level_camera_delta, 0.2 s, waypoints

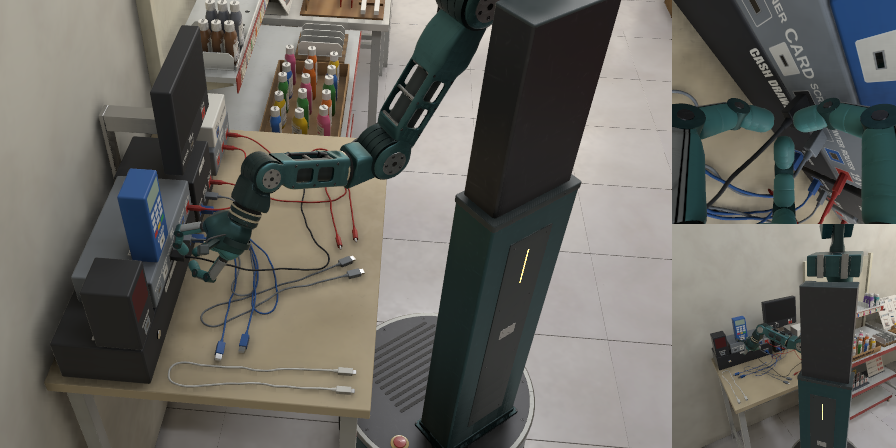R -275 1099 1056, -74 67 9, -26 -40 88, 20, tips 0 -19 136, 16 9 137, -16 9 136. Base. Camera 1220, 1 69 72, 100 -1 0

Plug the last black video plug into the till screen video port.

R504498500500499499501t500500500i500500500m500501500 B500500500
